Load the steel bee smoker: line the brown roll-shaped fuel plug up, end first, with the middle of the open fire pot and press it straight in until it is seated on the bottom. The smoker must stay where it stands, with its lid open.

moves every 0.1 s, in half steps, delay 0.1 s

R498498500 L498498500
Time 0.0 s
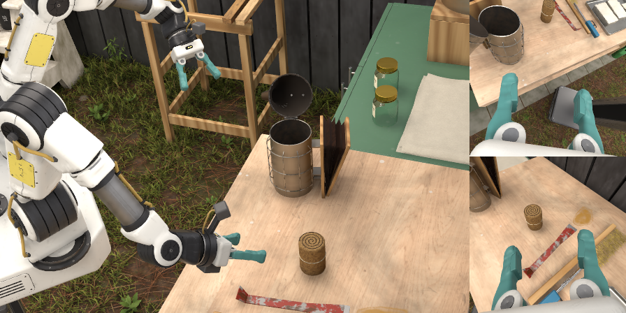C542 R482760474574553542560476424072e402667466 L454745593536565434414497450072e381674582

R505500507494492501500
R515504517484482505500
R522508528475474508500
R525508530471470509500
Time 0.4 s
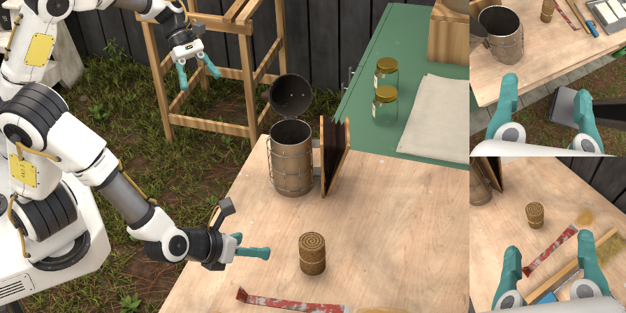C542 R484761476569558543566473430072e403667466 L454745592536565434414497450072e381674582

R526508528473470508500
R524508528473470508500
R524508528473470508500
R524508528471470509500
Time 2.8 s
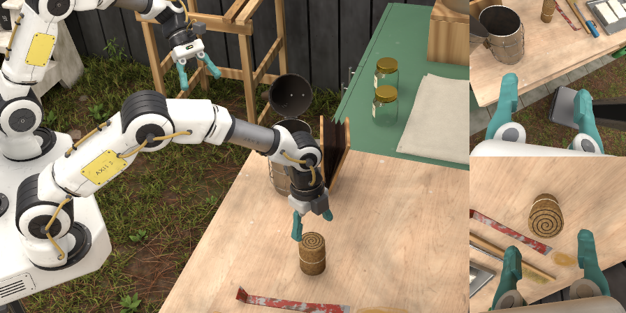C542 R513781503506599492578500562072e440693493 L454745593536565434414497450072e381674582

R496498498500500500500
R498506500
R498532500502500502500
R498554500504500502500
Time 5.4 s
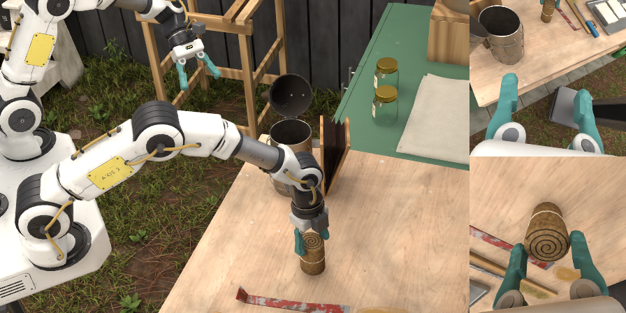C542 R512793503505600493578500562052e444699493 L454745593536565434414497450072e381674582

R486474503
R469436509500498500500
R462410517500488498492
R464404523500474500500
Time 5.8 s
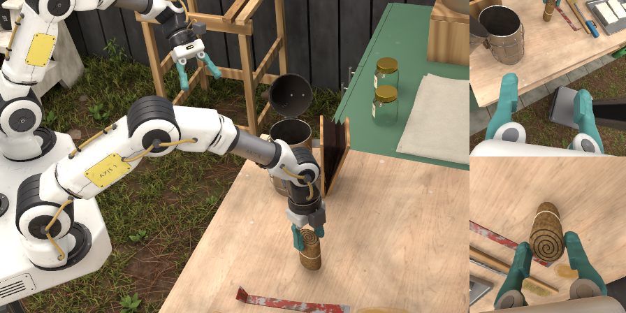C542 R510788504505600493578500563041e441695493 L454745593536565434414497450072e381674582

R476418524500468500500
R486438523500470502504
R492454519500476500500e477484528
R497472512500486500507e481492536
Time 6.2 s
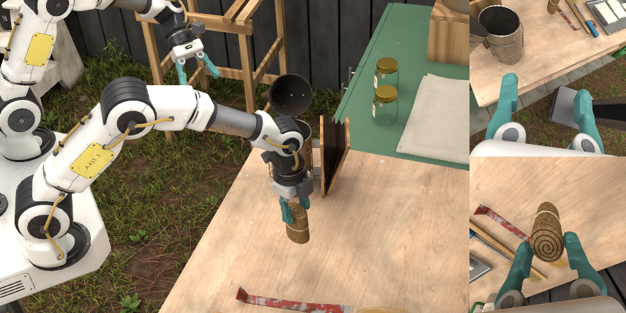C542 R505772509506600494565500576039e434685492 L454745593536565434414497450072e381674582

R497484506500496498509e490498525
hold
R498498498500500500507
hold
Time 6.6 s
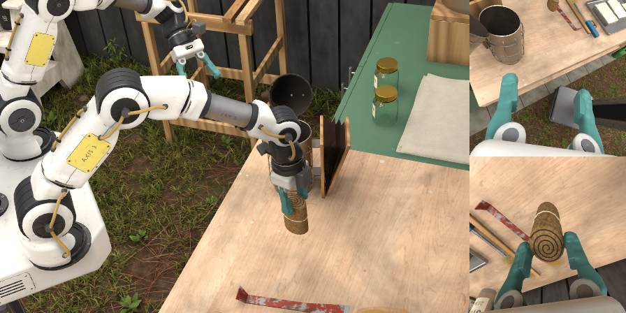C542 R504769510507600495560500580040e431683497 L454745593536565434414497450072e381674582

hold
R498498500500500500505
hold
R496498498500500500507
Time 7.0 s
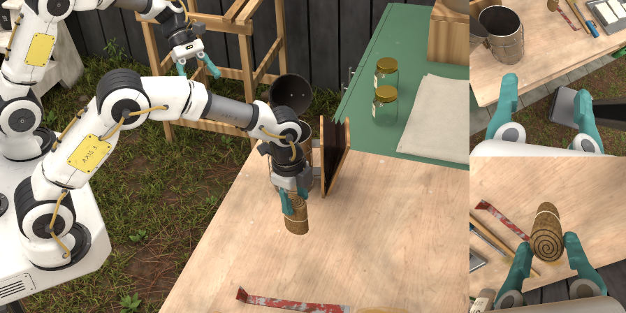C542 R504769510507600495560500580039e431684497 L454745593536565434414497450072e381674582

hold
hold
hold
R531478511503494484500
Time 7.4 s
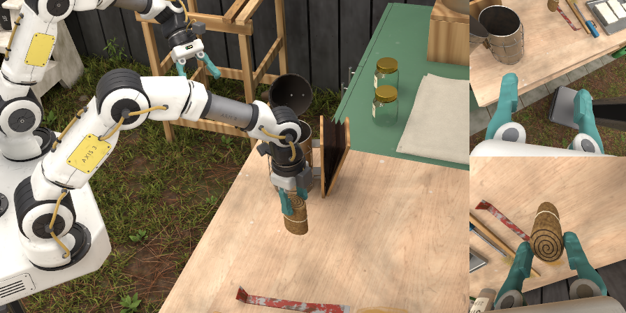C542 R504769510506600495560500580038e431683497 L454745593536565434414497450072e381674582

R562460522507488470500
R576446527507486463500
R576442525508486461500
R574436525508486461500
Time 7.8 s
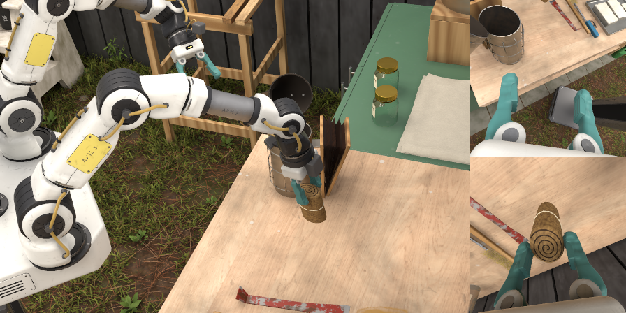C542 R514763514522598499554489583039e431684497 L454745593536565434414497450072e381674582

R572432524506486460500
R568426526506486458500
R560428523503486462500
R537450515502492474500
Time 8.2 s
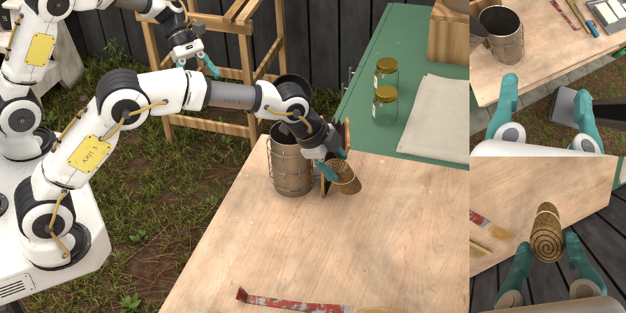C542 R529750519547588506540472587039e431683497 L454745593536565434414497450072e381674582

hold
hold
hold
hold
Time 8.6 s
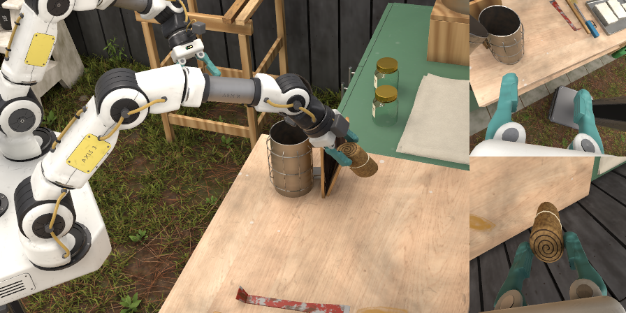C542 R534744521556582509534467588039e430683497 L454745593536565434414497450072e381674582

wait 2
Re498506522
Re495508538
Re492512545
Re494514544
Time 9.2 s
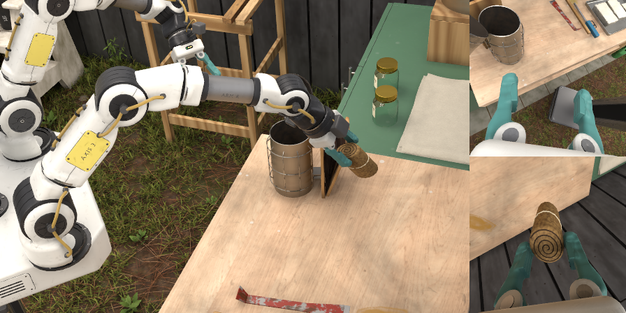C542 R534744521556582509534467588039e430683500 L454745593536565434414497450072e381674582

Re494518544
Re494520544
Re496524544
R501496506502496496500e497522538
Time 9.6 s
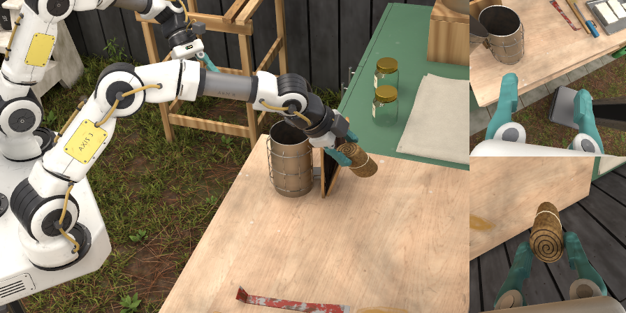C542 R534744521556582509534467588039e428686509 L454745593536565434414497450072e381674582

R508488525505484490500e501510514
R512478541510474483500e505498492
R518470546510472477500e506492480
R522464544508474473500
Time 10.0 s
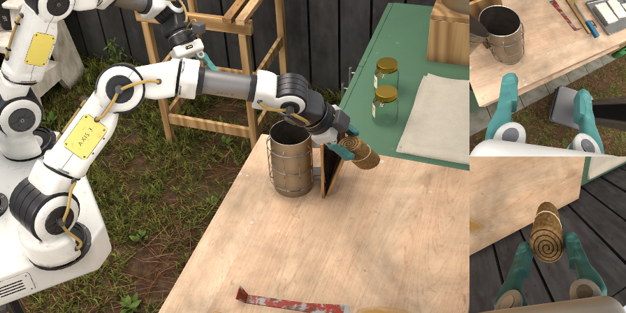C542 R536742526559579517523463590039e427688512 L454745593536565434414497450072e381674582

R525460538505476468500
R527456533501480466500
R528452525497484464500
R528450519495488461500
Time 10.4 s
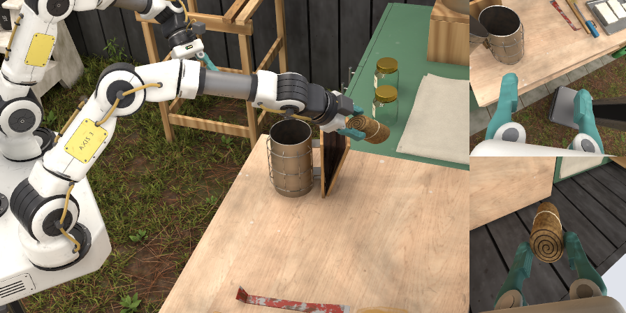C542 R541735534570565530500458591039e428686509 L454745593536565434414497450072e381674582

R529446511496494459500
R530444505498500460500
R528446500497504462500
R524450498497506466500
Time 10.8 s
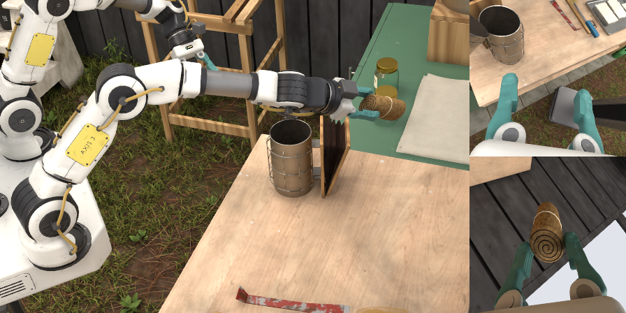C542 R548725537583545532485463592039e429685504 L454745593536565434414497450072e381674582

R520446496497506468500
R517438493497506466500
R513432493497508464500
R510432495497510462500
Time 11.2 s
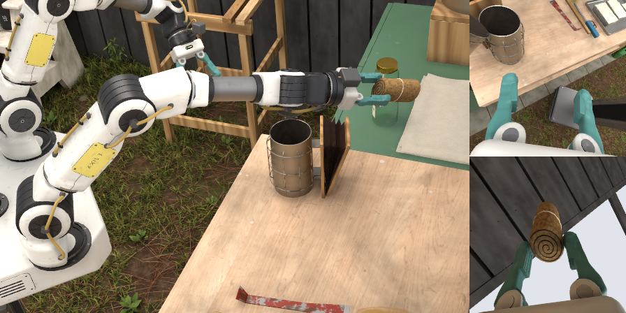C542 R553715536593526527481470594039e434685492 L454745593536565434414497450072e381674582

R507444493493514467500e513512493
R505460484488522477500e507508511
R502480474485530489500
R497502468484532503500
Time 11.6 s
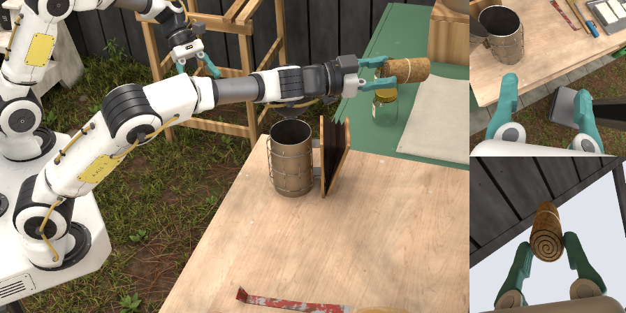C542 R555704533599506516486479597039e435686489 L454745593536565434414497450072e381674582

R491522467485530515500
R487536471486526523500
R482546478485520529500
R479554486487516535500
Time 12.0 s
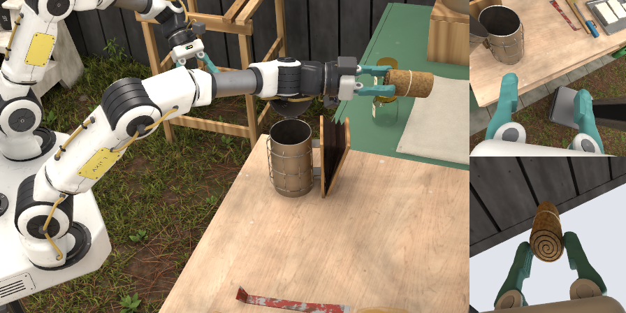C542 R554707527599513494507490599039e435686493 L454745593536565434414497450072e381674582

R474556496489510537500
R472556502488504539500
R469554507490498539500
R467552513493494537500
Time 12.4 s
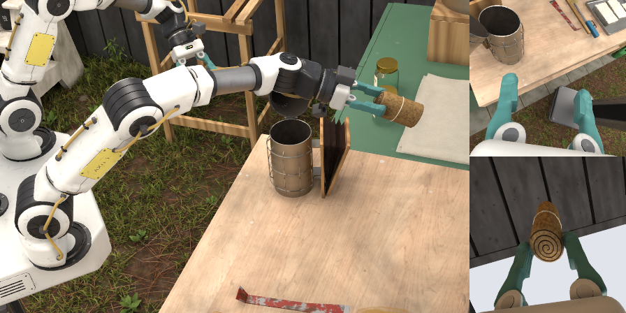C542 R550719526592536485516502599039e435687493 L454745593536565434414497450072e381674582

R464550519495490538500
R462548525497486538500
R461544531499482536500
R459542534501480534500
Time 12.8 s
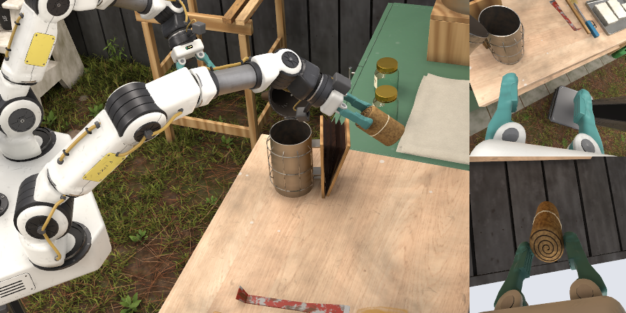C542 R543729529580559488508509599039e437688492 L454745593536565434414497450072e381674582

R454528542501482534500
R447510556499484534500
R444498563499486534500
R442496565499486534500
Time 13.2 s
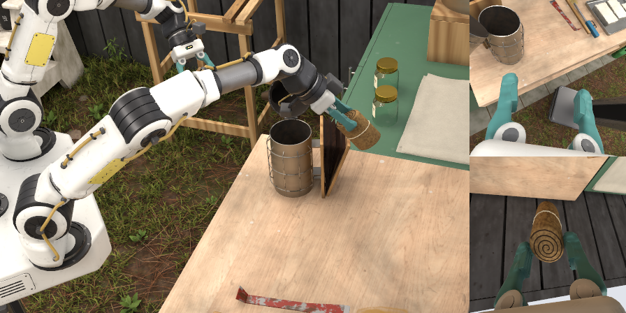C542 R535736538565576497493509599039e439690491 L454745593536565434414497450072e381674582

R442498565497486536500
R442498565497486536500
R440502565497488534500
R438506563499488532500
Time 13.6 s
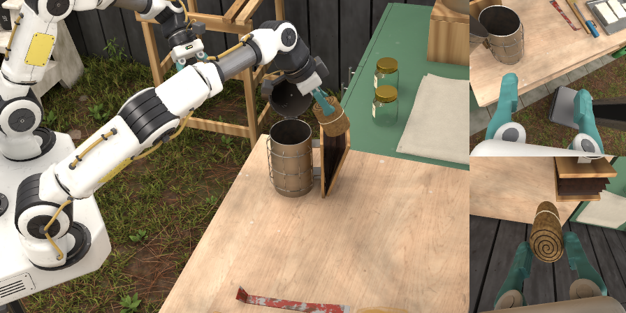C542 R523735552544590502481507598039e441696499 L454745593536565434414497450072e381674582

R436510563502488528500
R437516559504486524500
R441530553504488520500
R448548546504490518500
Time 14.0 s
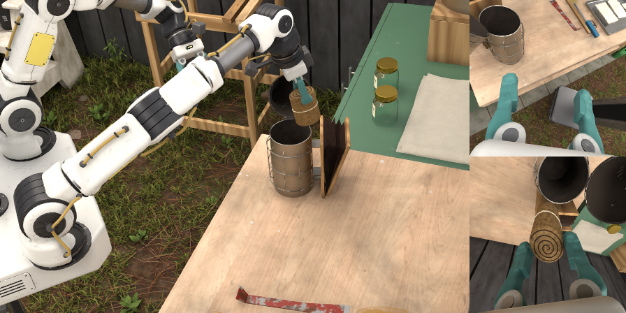C542 R511738565524597505471502596039e440705512 L454745593536565434414497450072e381674582

R465546531503494512500
R483524513
hold
R496498496
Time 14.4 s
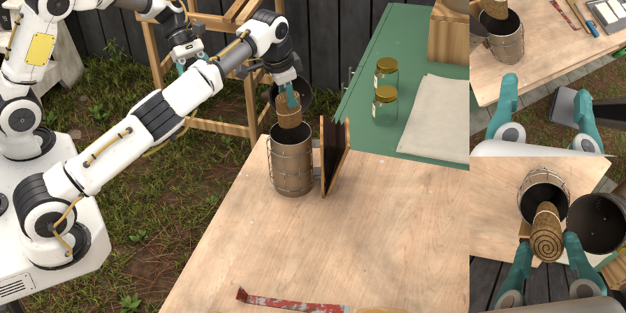C542 R505746572515599508467497594039e440708514 L454745593536565434414497450072e381674582

hold
hold
hold
R496498496
R497498494
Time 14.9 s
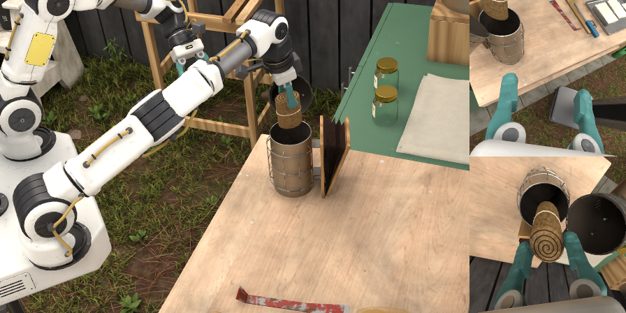C542 R504746572515599508467497594039e440708514 L454745593536565434414497450072e381674582

R497498494
hold
hold
hold
R496504498e499512506 L498504498e502508502
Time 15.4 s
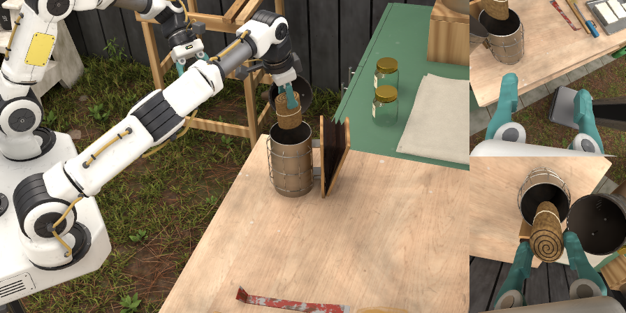C542 R504746572515599508467497594039e440707513 L454745593536565434414497450072e381674582

R496518498e499524506 L498518498e502522502
R496536496e500540504 L498536498e504538502
R496546496e500548500 L498546498e504548502
R496550496e502550500 L498550498e504550502
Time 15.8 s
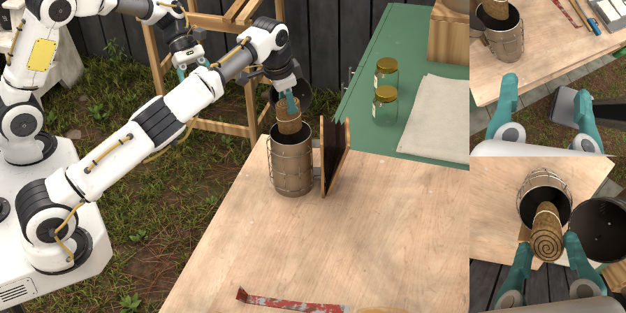C542 R504751572515599508467497594039e440711513 L454750593536565434414497450072e381678582

R496544498e500550504 L498544498e504548500
R496532496e497546508 L498532498e502542500
R496514496 L498514498
hold
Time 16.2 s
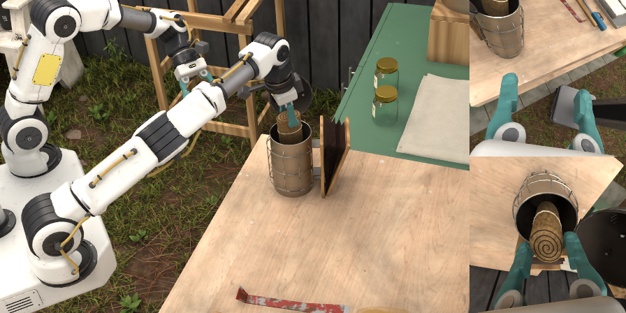C542 R504759572515599508467497594039e440720513 L454758593536565434414497450072e381687582

R496498498
hold
hold
hold
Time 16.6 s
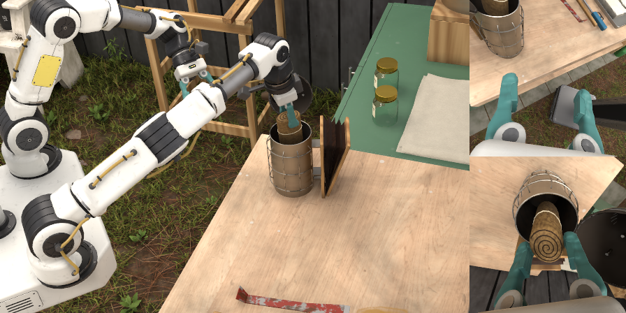C542 R504759572515598508467497594039e440721513 L454758593536565434414497450072e381688582

R500536500498500502500
R506572505496500504500
R506594505496500504500
R504592500496500504500
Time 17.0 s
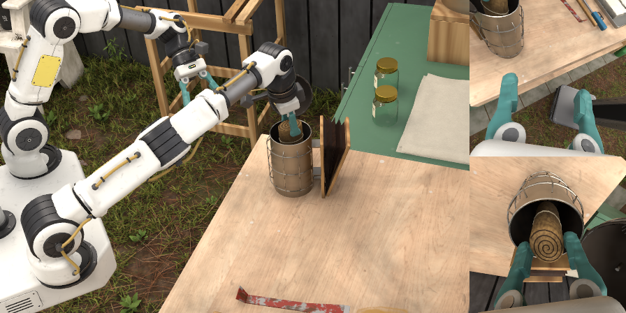C542 R505769573513599506467498594039e440725515 L454758593536565434414497450072e381688582

R500584498496500504500
R498574498498500504500
R498554498
R496534496
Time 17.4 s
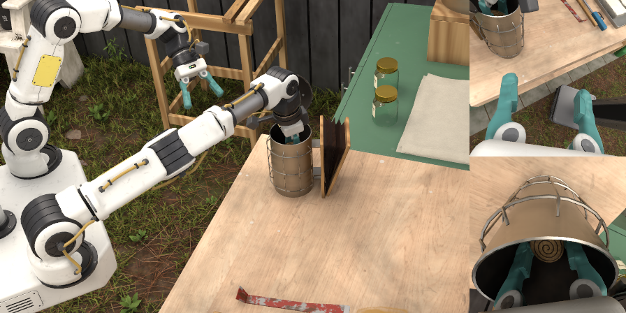C542 R506786573510599504467500594039e441735518 L454758593536565434414497450072e381688582

R494518495
R491508493
R491506493500500502500
R492510495
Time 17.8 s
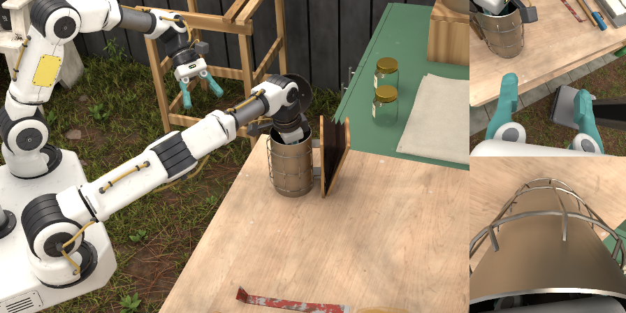C542 R505789573511599504467500594039e442735516 L454758593536565434414497450072e381688582

R496510498500500504500
R496510498
R494514495
R496514496
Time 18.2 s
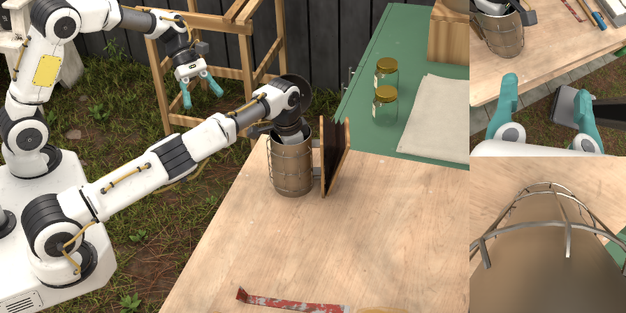C542 R505792573508600503467500594039e442738518 L454758593536565434414497450072e381688582

R496510496
hold
R498510498498500500500
hold
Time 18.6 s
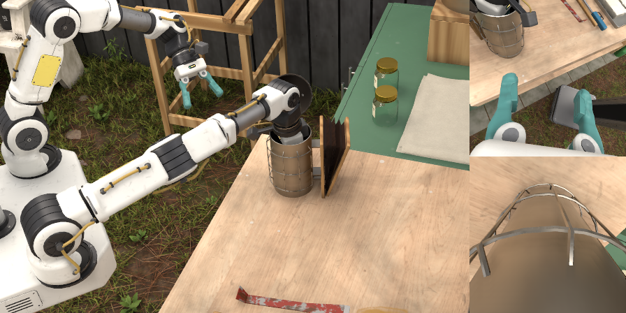C542 R505793573508600504467499594039e442738517 L454758593536565434414497450072e381688582

hold
R498510496
R498508496498500500517
R498502496
R498498496
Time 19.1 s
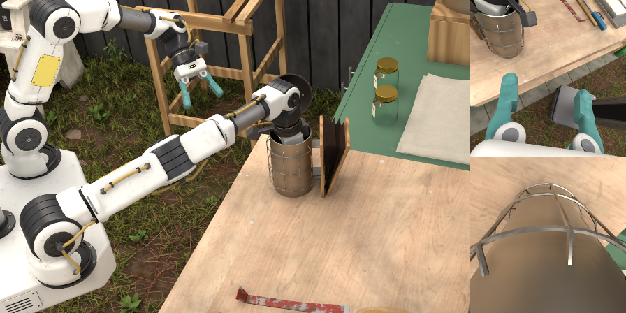C542 R505793573508600503467499594039e441740519 L454758593536565434414497450072e381688582

L498498498
R496492496
R494484495
R494456495502500498500
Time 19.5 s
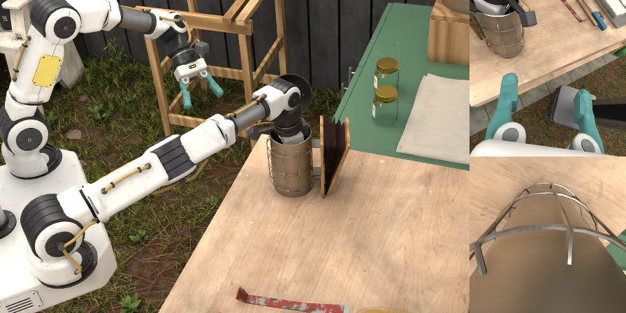C542 R505792573508600503467500594056e441740519 L454758593536565434414497450072e381688582

R494420495502500496500
R494392495505500494500
R494382497507500493500
R489384491507500493500
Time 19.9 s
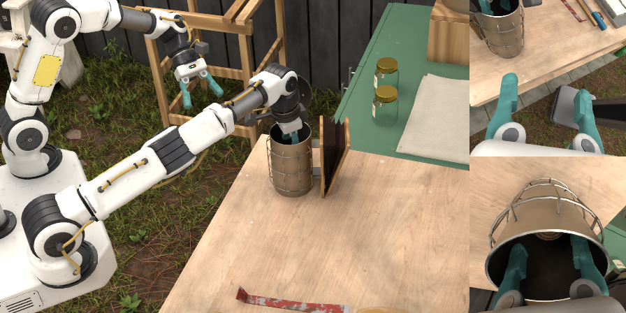C542 R505779573510599504467499594056e442731516 L454758593536565434414497450072e381688582

R476392482505500494500
R463408469505500494500
R449432459509500491500e482396406
R442456453511500487500
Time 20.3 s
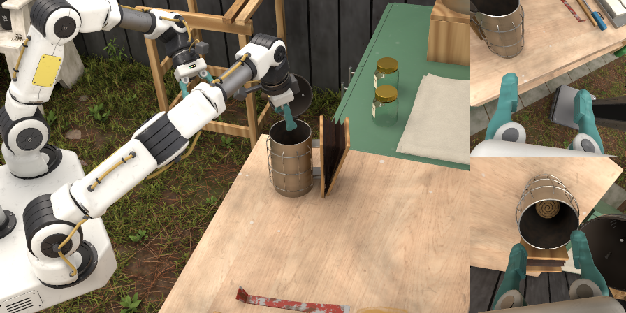C542 R501757570516598508467497594056e441715507 L454758593536565434413497450072e381688582

R455476464
R478490482504500496500
hold
R500502500500500502500
